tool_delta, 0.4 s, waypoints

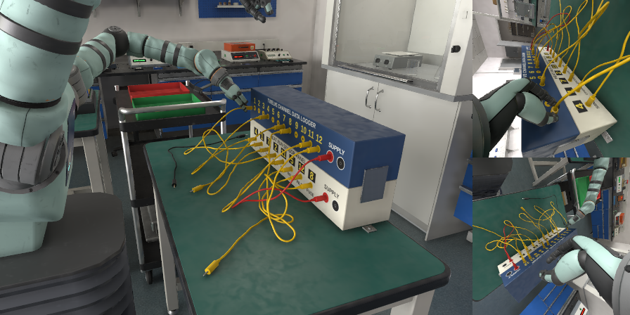R 52 6 695, 56 80 -21, -31 43 85, 9, tips 13 24 104, 13 54 105, 5 37 63. L 26 301 1120, 57 79 24, -45 5 89, 0, tips 3 -29 104, 17 -44 105, 5 -38 53. Base. Camera 458, 0 39 92, 100 1 0

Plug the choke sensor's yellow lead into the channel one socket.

R500499501500500500501t500500500i499501500m500500500 L499498502500500500500t503482493i500513494m500500500 B500500500
